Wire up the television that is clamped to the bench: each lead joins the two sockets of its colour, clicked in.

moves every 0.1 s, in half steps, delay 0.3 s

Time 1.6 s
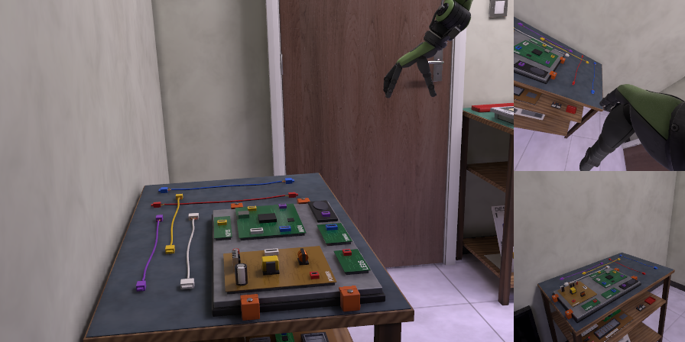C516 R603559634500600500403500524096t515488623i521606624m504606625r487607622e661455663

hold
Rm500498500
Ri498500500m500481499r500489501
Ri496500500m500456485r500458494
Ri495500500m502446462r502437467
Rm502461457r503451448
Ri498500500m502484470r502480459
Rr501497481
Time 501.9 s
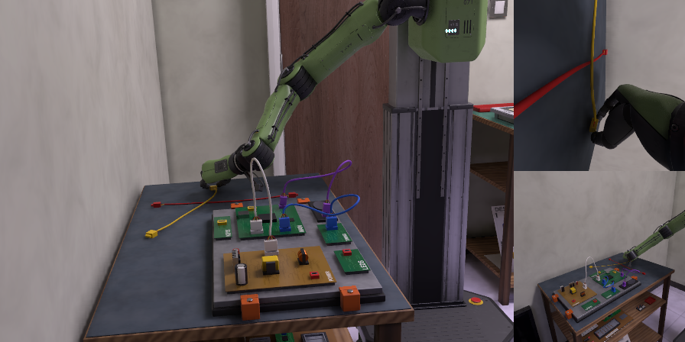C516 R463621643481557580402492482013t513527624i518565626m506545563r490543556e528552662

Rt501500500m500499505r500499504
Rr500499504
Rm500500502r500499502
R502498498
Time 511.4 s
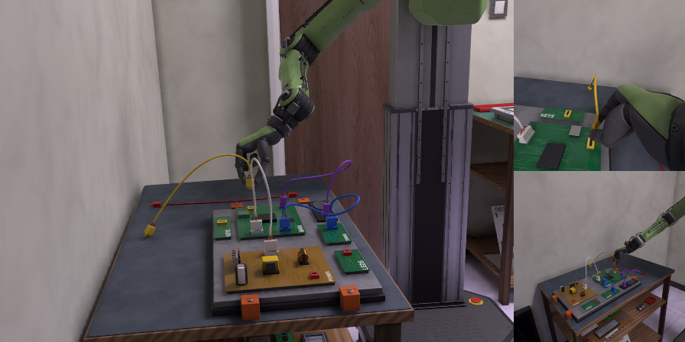C516 R493600574495589454400495502006t517531624i516559625m507545562r490543556e531530663

hold
R500500500
hold
R500500500
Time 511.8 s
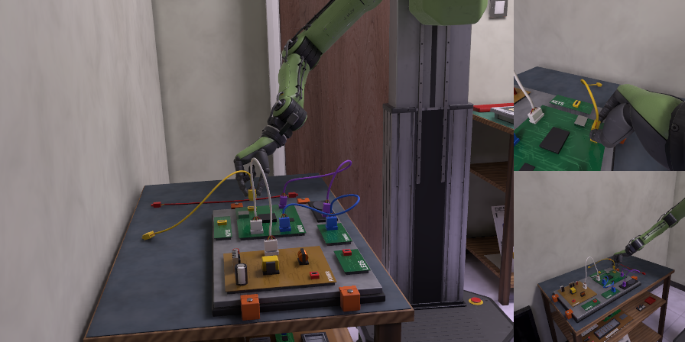C516 R493605574499589454400496495006t517531624i516559625m507545562r490543556e532532663

hold
R498500502t501523492i504478491
R496508500500494500500t501521493i504480492
R494516499498488500500t500519493i503481492
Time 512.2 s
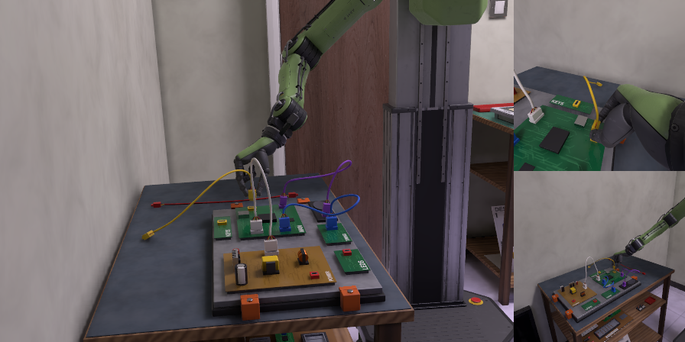C516 R493605574499589455400496495006t517531624i516559625m507545562r490543556e532532663

R496518500498490500500t501518494i502482493
R498514500500496500500t502517494
R500508500i503483493
R500506500502500500500t503516495
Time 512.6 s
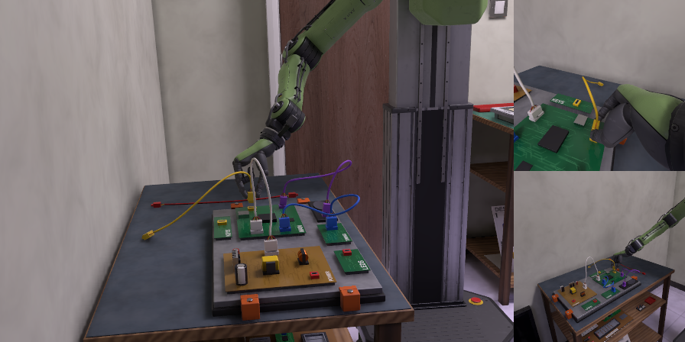C516 R492607574502589454401496489006t515532624i516560625m507545562r490543556e533532663

R500504500i502483494
R500504500i503484494
hold
Ri502484494
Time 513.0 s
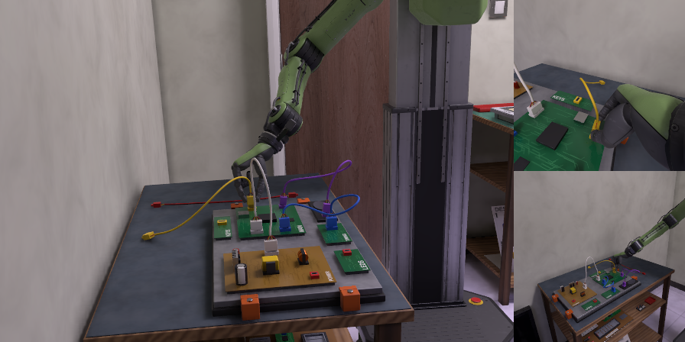C516 R492609574502589455401496489006t516531624i516560625m507545562r490543556e534534662

hold
hold
hold
hold
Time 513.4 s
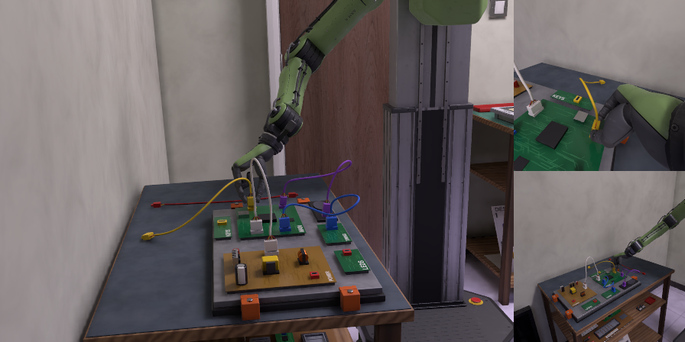C516 R492609574502589455401496489006t516531624i516560625m507545562r490543556e534534662

hold
R502500500504500502500t501515495i503485494
R502500500508500503500t501514496i503486495
R502500498511500505500i502486495
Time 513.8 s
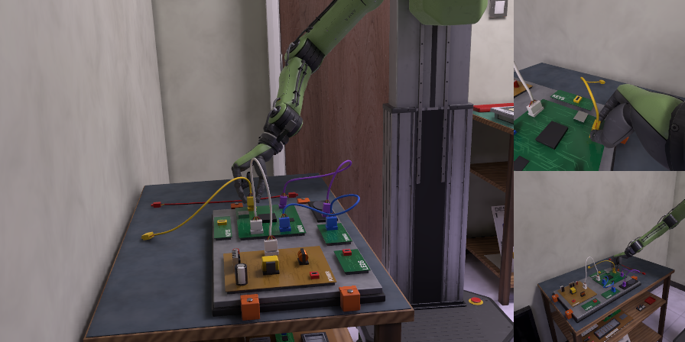C516 R492609574502589455401496489006t516531624i516560625m507545562r490543556e534534662

R502500496515502506500
R504500496517502506500t501514496
R504500498519502506500
R502500498519502506500
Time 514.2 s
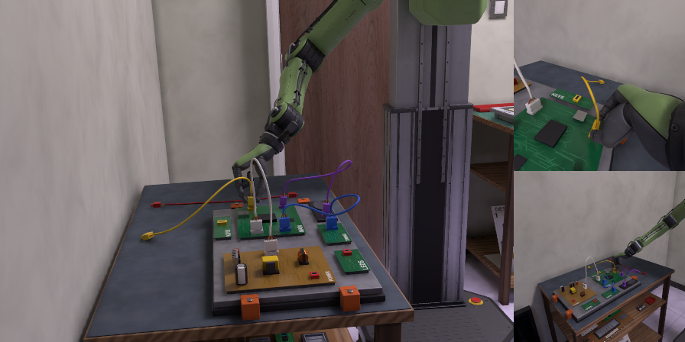C516 R492609574499592460401494488006t516531624i516560625m507545562r490543556e535535660

R502500498520504504500
R502500498518504504500t500513496i502487496
R500500498516502502500
R500502500512502501500
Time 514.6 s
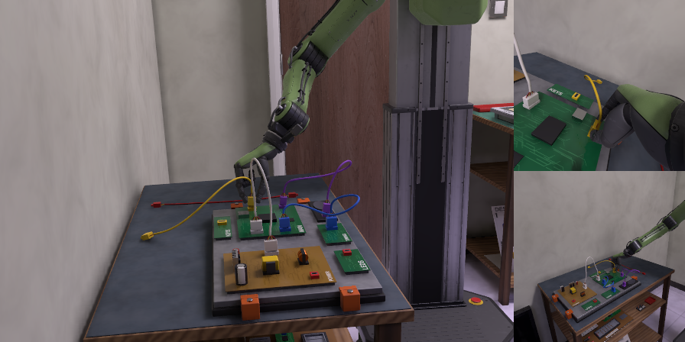C516 R492609574495596473401491489006t516531624i516560625m507545562r490543556e537537656

hold
R500502502504500500500
hold
hold
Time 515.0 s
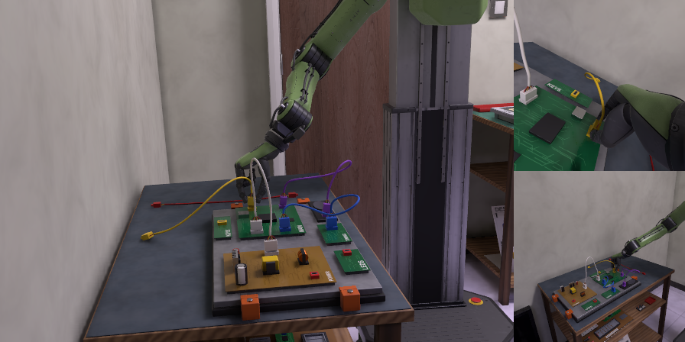C516 R492609574493598482401491490006t516531624i516560625m507545562r490543556e538538653

hold
hold
R502500500502500500500t500516495i503482493m500500501
R504500498504502500500t501527489i505472487r500499501
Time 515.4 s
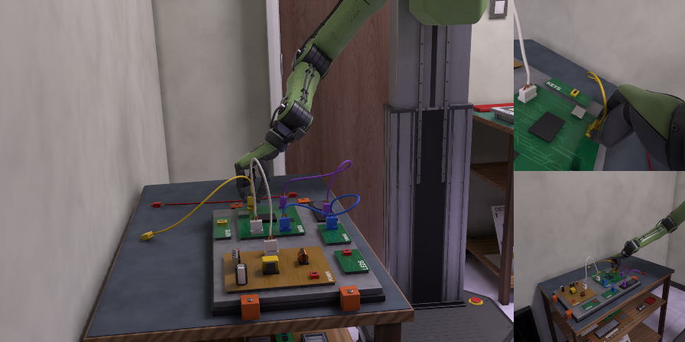C516 R492609574493598484401491490006t516531624i516560625m507545562r490543556e538538652

R504500496506502499500t502534484i507466481
R504502498508502499500t503534484i507466481
R502502498508502499500t504534484i507465480r500501500
R502502498508502499500
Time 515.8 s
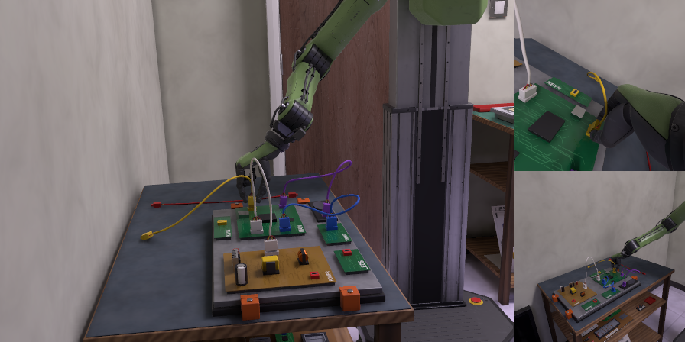C516 R493609574493599485401491490006t516532624i516560625m507545563r490543556e538538652

R500502498506502499500
R500504500506500499500
hold
R500504502
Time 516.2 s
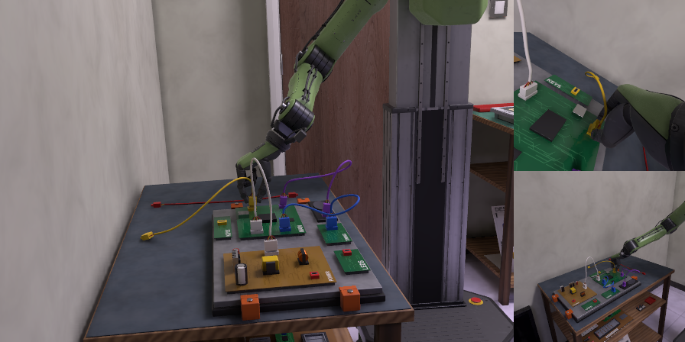C516 R493609573493599491401492491005t515533624i516560625m507545563r490543556e540539649

hold
hold
hold
R498506502
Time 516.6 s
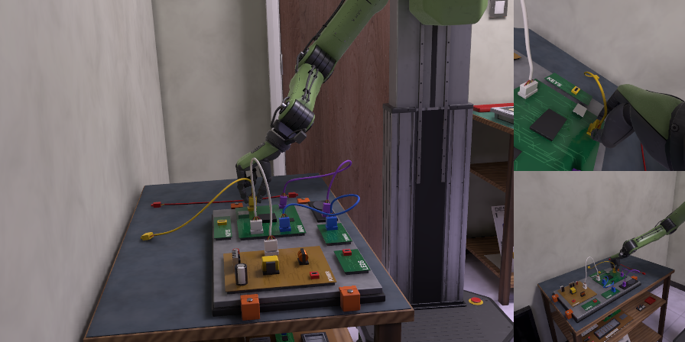C516 R493609573493600493401493491005t515533623i516560625m507545563r490544556e540539647

R498506504
hold
R497506506
hold
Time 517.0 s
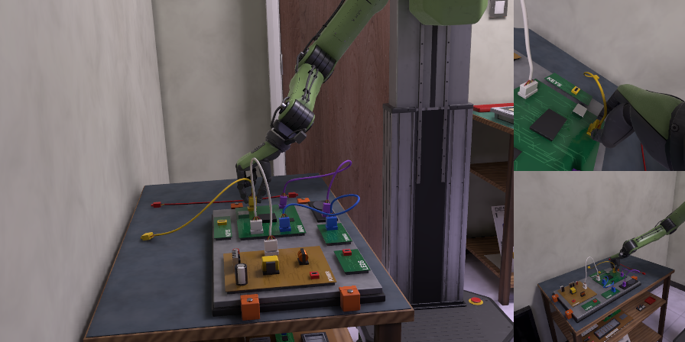C516 R493609573493600493401493491005t515532623i516559625m507545563r490544556e540539647

R496506504
hold
hold
hold
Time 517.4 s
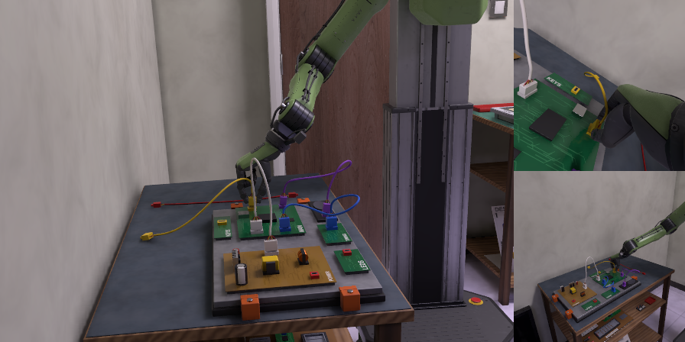C516 R493609573493600493401493491005t515533623i516560625m507545563r490544556e540539647

hold
hold
R497506506500502500500
R495506506
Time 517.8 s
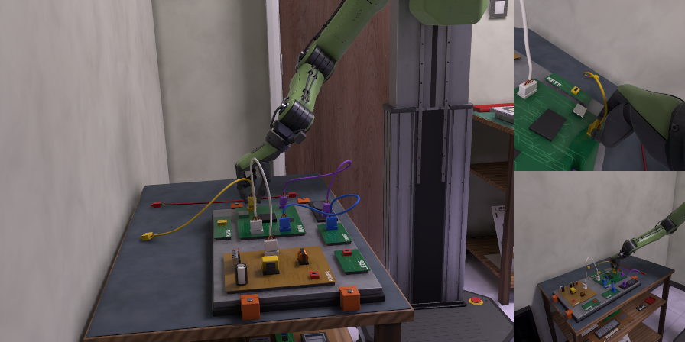C516 R493609573493600493401493491005t515532624i516559625m507545563r490544556e540539647

R495506507502502500500
R495506507502502500500
R495506506
R495506506500502500500
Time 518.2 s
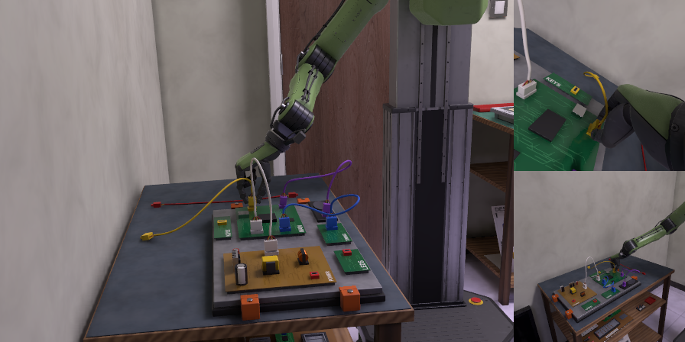C516 R493609574493600493401493492005t515532624i516559625m507545563r490544556e540539647

R496506504
hold
hold
hold
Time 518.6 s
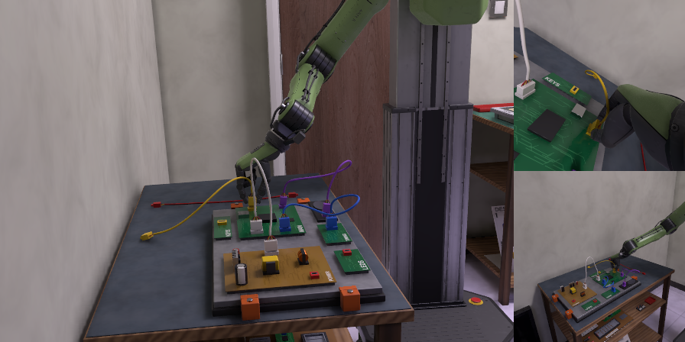C516 R493609574493600493400493493005t515532624i516559625m507545563r490544556e540539647

hold
hold
R496504504
R496502504502500500500
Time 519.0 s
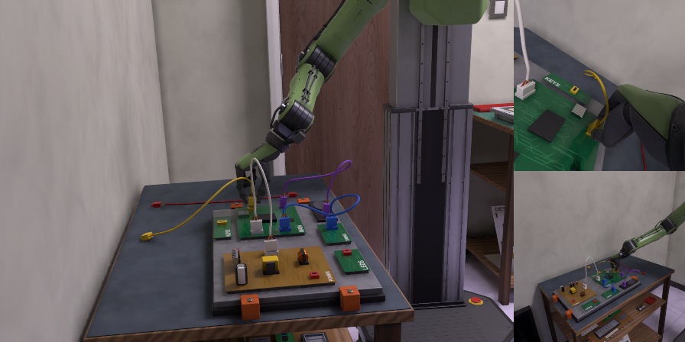C516 R493609574493600493400493493005t515532624i516559625m507545563r490544556e540539647

R494500503502496500500
R494500503502494502500
R493502505500502500500
R495504506498510498500
R496504504500504498500
R498506504502494500500
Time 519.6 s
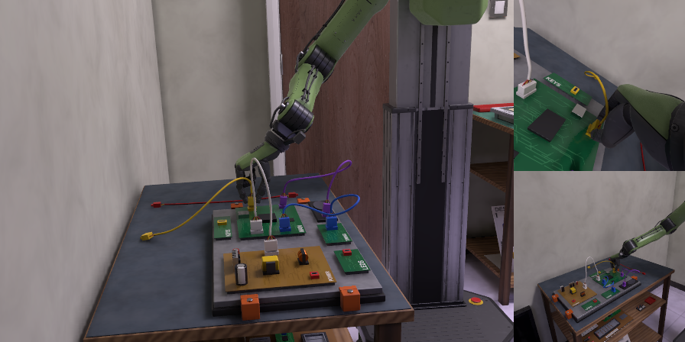C516 R492609574493600494401492492005t515532624i516559625m507545563r490544556e540539647

R497508506
R497508506500500500500
R495508506500504498500
hold
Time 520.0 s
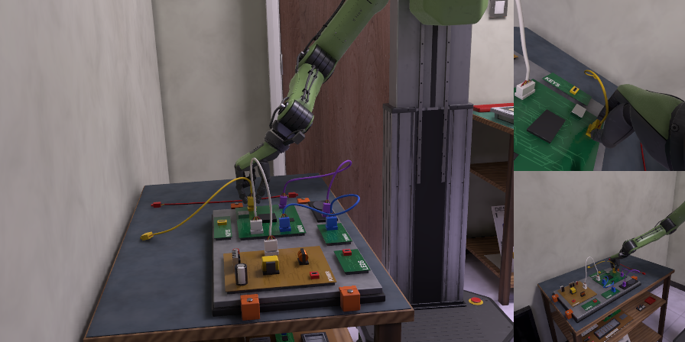C516 R492609574493600493401492492005t515532624i516559625m507545563r490544556e540539647

R498508504
hold
hold
hold
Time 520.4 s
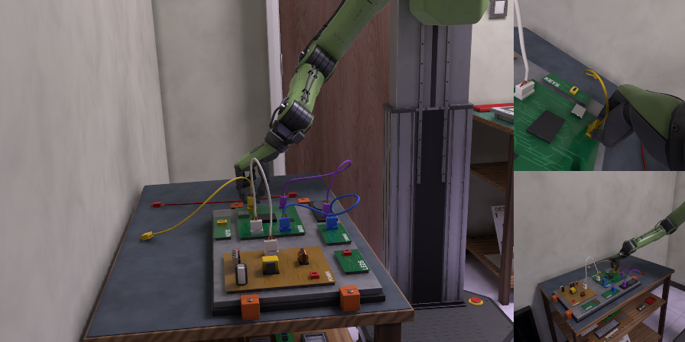C516 R492609573493600493400493493005t515532624i516559625m507545563r490544556e540539646

R497506506
hold
hold
R499508506
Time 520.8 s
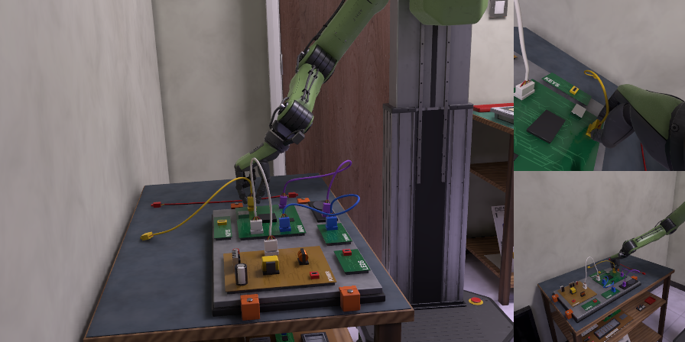C516 R492609574493600493400493493005t515532624i516559625m507545563r490544556e540539646

hold
hold
hold
hold
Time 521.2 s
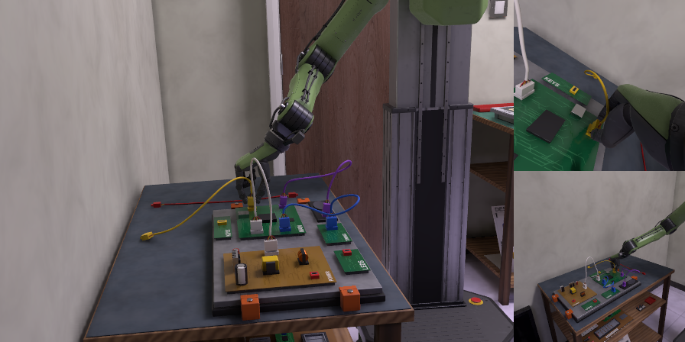C516 R492609574493600493400493493005t515532624i516559625m507545563r490544556e540539647

R499508506
hold
hold
hold
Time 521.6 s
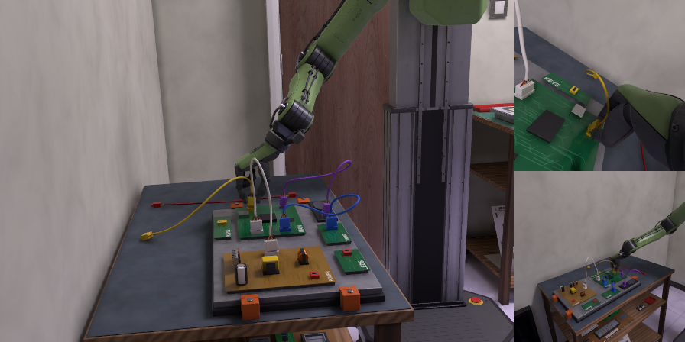C516 R492609574493600493400493493005t515532624i516559625m507545563r490544556e540539647

hold
R500510504
hold
hold
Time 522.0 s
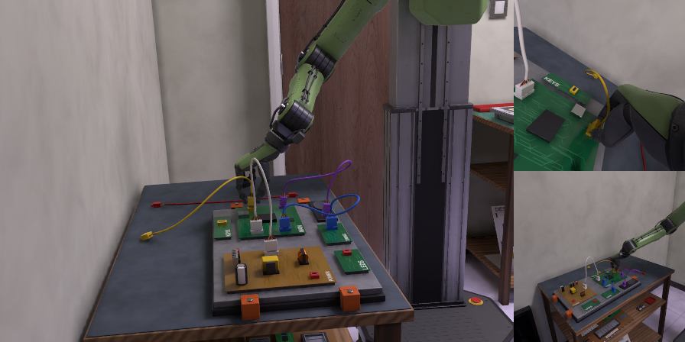C516 R492609574493600493400493493005t515532624i516559625m507545563r490544556e540539647

hold
hold
R500510504500498500500t505537481i508462478
R500512504500494500500t505538480i509461477
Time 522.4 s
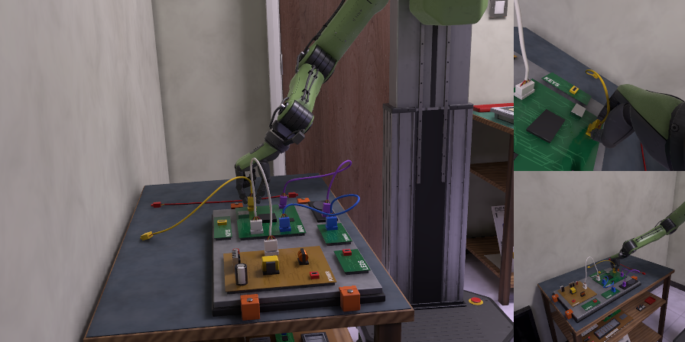C516 R492609574493600493400493493005t515532624i516559625m507545563r490544556e540539647

R500512504502494500500
R499512506502496498500
R499514506500506498500
R499516506498512496500
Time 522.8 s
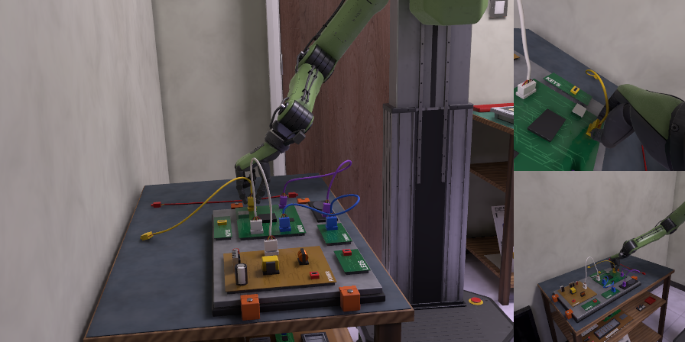C516 R492609574493599493401492490004t515533623i516560625m507545563r490544556e540539647

R499516506500506496500
R499516506502496498500
Rt505536482
hold
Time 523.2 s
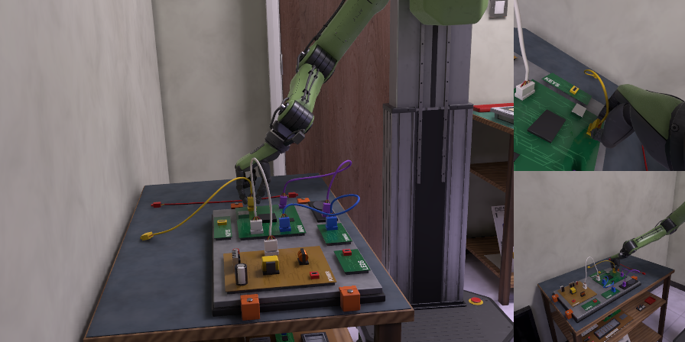C516 R493610574494599492400493495004t515534623i515561625m507545563r490544556e540539647

hold
R499516506
R498516504504500498500
R498512502508500499500
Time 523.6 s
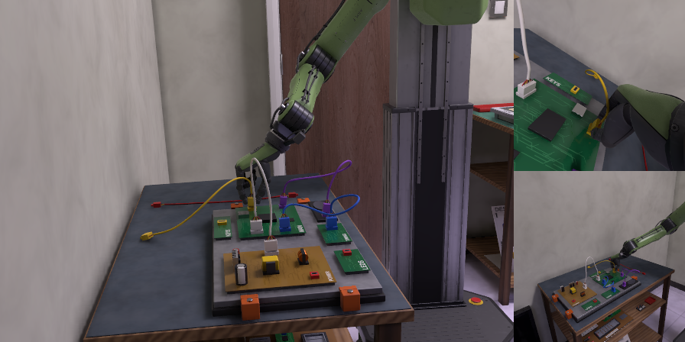C516 R493610574493599492401493492004t516534623i515561625m507545563r490544556e540539647

R498510500512496497500
R498510498514494498500
R498508500514498498500t504536482i509459475
R498508502510506497500
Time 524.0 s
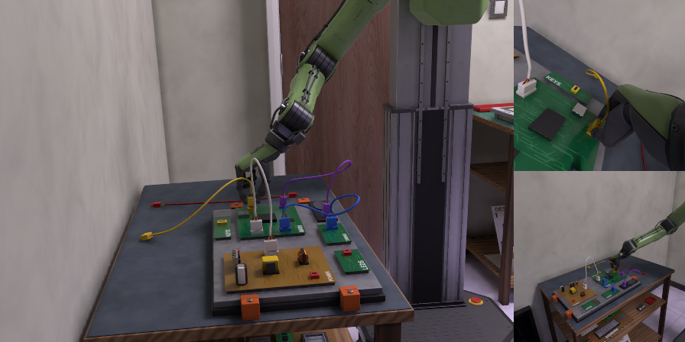C516 R493610573494600496401493491004t516534623i515561625m507545563r490544556e541539645

R498510504508506497500
R500512504506496499500
R499514506504494498500
R499514508502502498500
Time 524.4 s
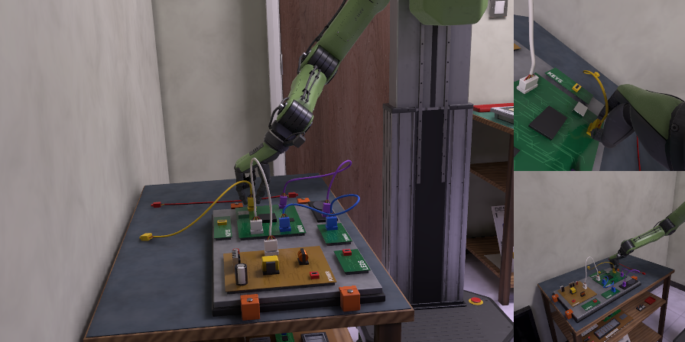C516 R493609573495600503400495492004t515534623i516560625m507545563r490544556e542539641

R499516508500506498500
R499518508500502498500
hold
R499518510
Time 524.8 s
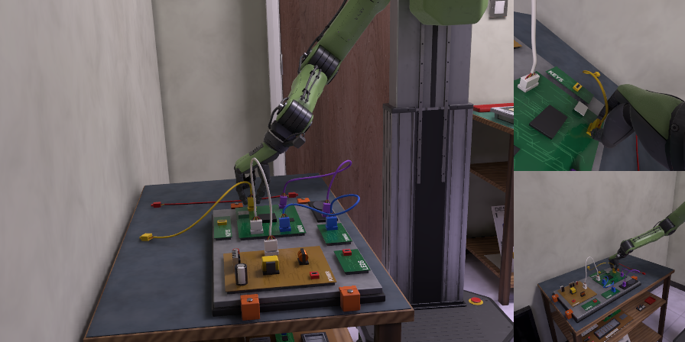C516 R493610573495600504401496491004t515534623i516560625m507545563r490544556e542539640

R499518510502500498500
Rt505537481i508460477m500500499
hold
hold
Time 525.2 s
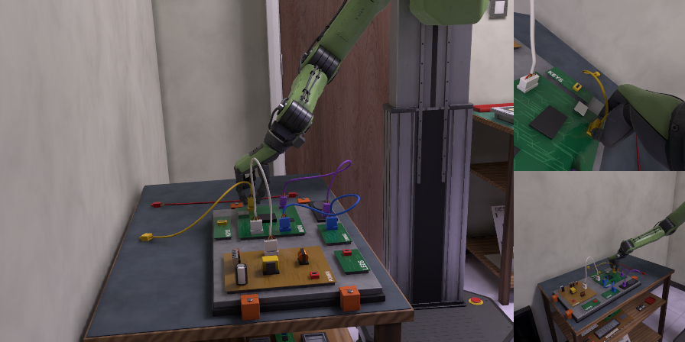C516 R493610573495600504401496490004t515534623i516560625m507545563r490544556e542539641

hold
R499518508500506498500t505538480i508459476
R499520510500510496500
R499520510500512496500
R499520510
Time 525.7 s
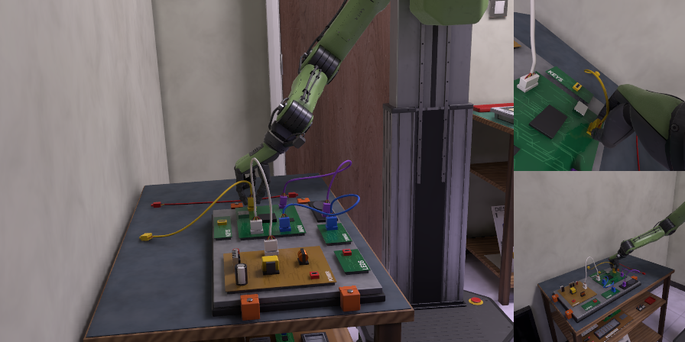C516 R493610573495600504401496490004t515534623i516561625m507545562r490544556e542539641

R499520508502498498500
R499522510502492498500
R499522510502496498500
R499522510500502498500
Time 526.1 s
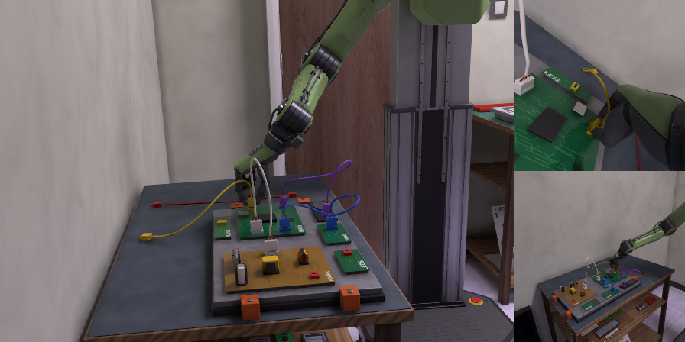C516 R493610573496600503400496496004t514534623i516561625m507545562r490544556e542539640

R500514504t506539480i508458475
hold
hold
hold
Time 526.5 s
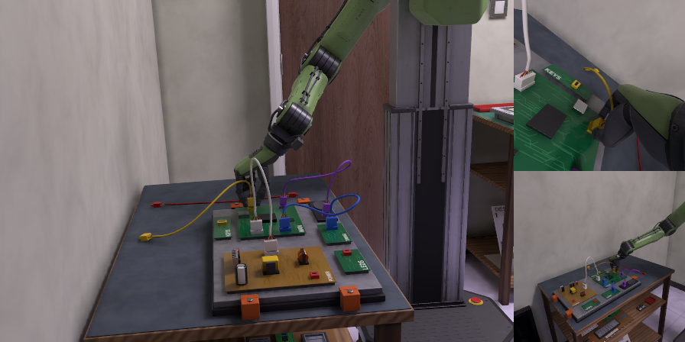C516 R493611574496600503400496494004t514534623i516561625m507545562r490544556e543540640

hold
R500512504502500498500
R500510502
R498510500
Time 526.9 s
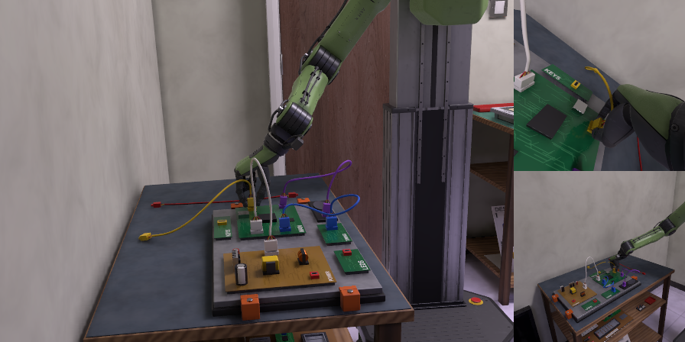C516 R493611574496600503400496495004t514535623i516561625m507545562r490544556e543540640

R498508500
hold
hold
hold
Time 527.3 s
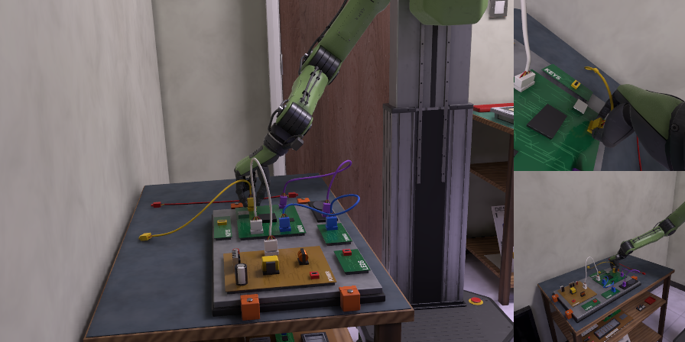C516 R493611574497600504400497495004t514535623i516561625m507545562r490544556e543540640

hold
Rt506532485i507462481r500500499
R500508500t504525490i505469487
Rt504519494i504475491
R500508498t503516495i503478492
R500508498t503514496i503481494
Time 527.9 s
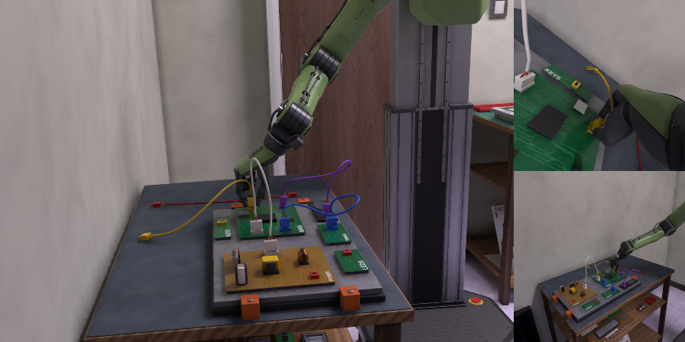C516 R493611573497600504400497495004t514534623i516561626m507545562r490544556e543540640

R500508498t503513497i503483495
R500508496t503511497i503484495
Rt503510497i503485495
Ri502486496
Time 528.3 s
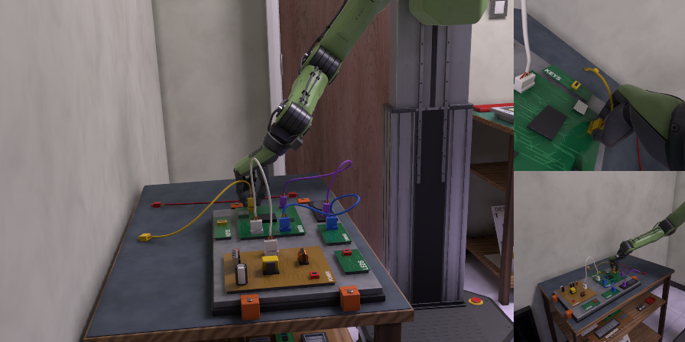C516 R492611573497600504400497495005t513533624i515561626m507545562r490543555e543539639

Rt503509498i502487496
hold
hold
R502506498t502508498i501489496m500500501r500500501
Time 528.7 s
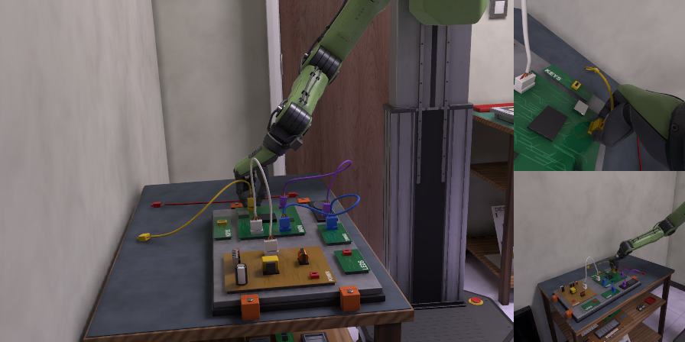C516 R492611573497600504400497495006t513532624i516561626m507545562r490543555e543539639

R502504496t502507498i501489497r500499501
Ri501490497m500499502r500499502
R502504496498500500500t502506499
R502502496m500500502
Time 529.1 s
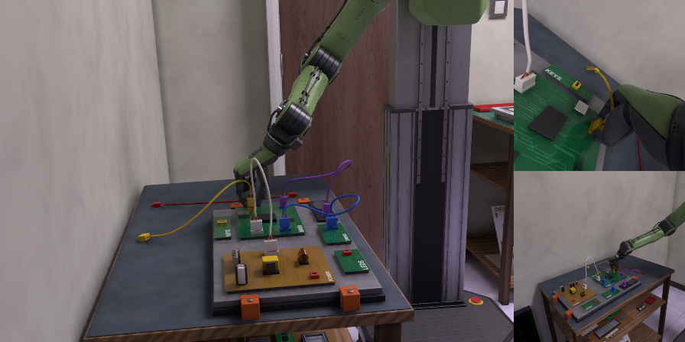C516 R492611573497600504400497495006t513532624i515561626m507545563r490543556e543540639

R503502494m500500502r500500501
Ri502490498r500499501
R502502496r500499501
hold
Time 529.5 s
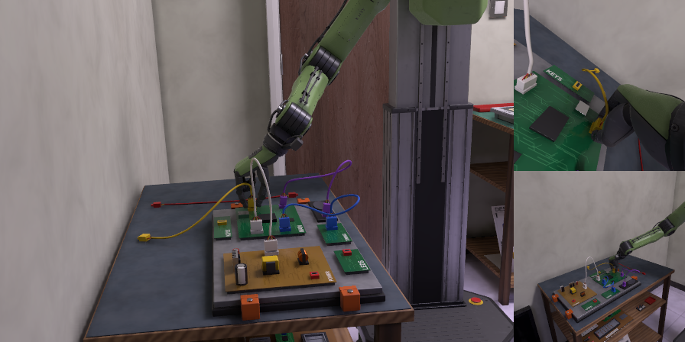C516 R493611572497600503400497495006t514532624i515561626m507544565r490543558e543540639

hold
Ri501490497m500500501r500500501
R502498498t501508498i501489496
R502480498502500502500t502514496i503483494
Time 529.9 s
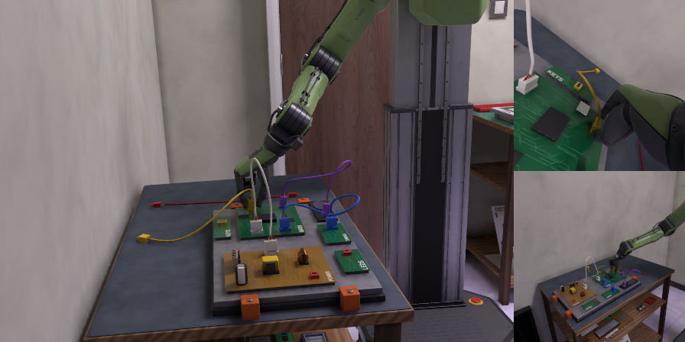C516 R493611572497600503400498495006t514532624i516561627m507544566r490542558e543540639

R498460502507500505500t502520493i504476491m500500499r500501499
R477438524519498510500t502521493m500500498r500501498
R456430549533496514500m500500497r500501498
R439436572541498515500t504521493m500501498r500501498
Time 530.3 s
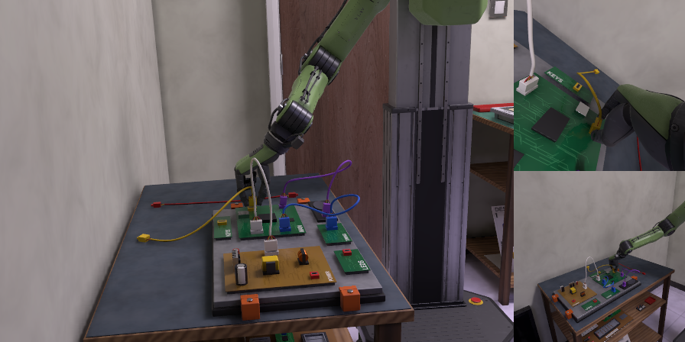C516 R493609572496600505400497495005t514532624i517560626m507544566r490542559e543539639

R436452585543500513500
R438472598543500509500
R444488604541502507500
R451502611542504505500
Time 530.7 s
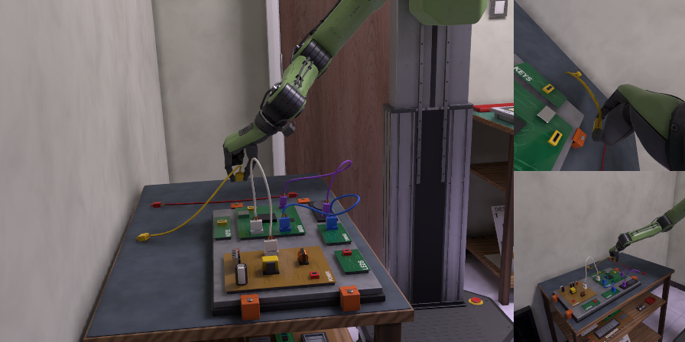C516 R482595586486594531401489491005t512532624i518559626m507545563r490543556e535533643

R458510616540504503500t506521493m500500499
R462516616538502500500
R466520617536500498500
R470522617535498496500
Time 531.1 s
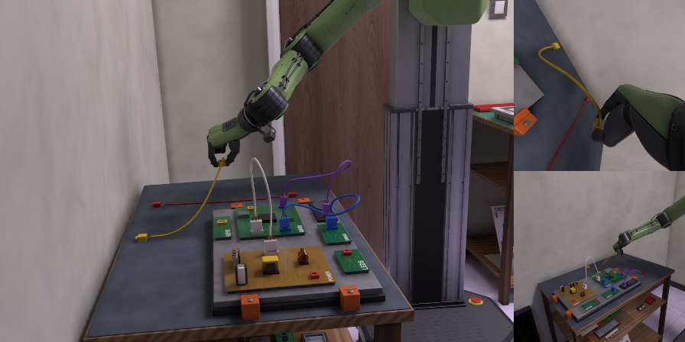C516 R471594610484581557401488489005t513532624i518559626m507545563r490543556e531530649

R475522614533498496500
R481516590525498495500
R489510561517498496500
R497504530508498499500t506522492r500500499
